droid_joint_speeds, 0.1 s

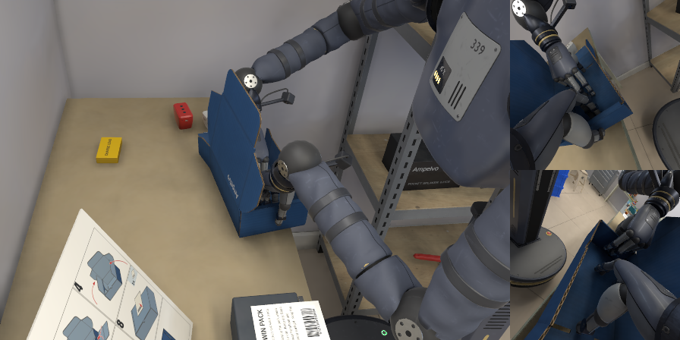R joints 18 58 -48 97 96 -60 -89, 368 -250 15, 6 4 -100, -21 98 3, 96, tips 16 -12 122, 24 106 124, 6 107 125, -10 40 67, -21 39 59. L joints 14 4 -57 103 21 -76 -12, 328 -109 42, -3 10 -100, -31 95 10, 22, tips 15 -27 124, 24 -64 125, 6 -64 125, -10 -40 60, -22 -39 56. Torso joints 792. Base. Camera 457 594 723, -9 -78 -63, -100 4 8

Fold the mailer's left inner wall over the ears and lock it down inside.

[-0.09, 0.25, 0.10, 0.40, 0.00, 0.15, 0.22, 0.02, 0.000, 0.000, 0.000, 0.000, 0.000, 0.000, 0.000, 0.000, 0.000, 0.000, 0.000, 0.000, 0.000, 0.000, 0.000, -0.02, 0.04, 0.00, 0.20, -0.02, -0.13, 0.06, 0.85, 0.001, -0.028, 0.000, 0.001, 0.020, 0.008, 0.000, 0.018, 0.006, 0.002, -0.001, 0.010, 0.001, -0.001, 0.013, 0.002, 0.000, 0.000, 0.00]
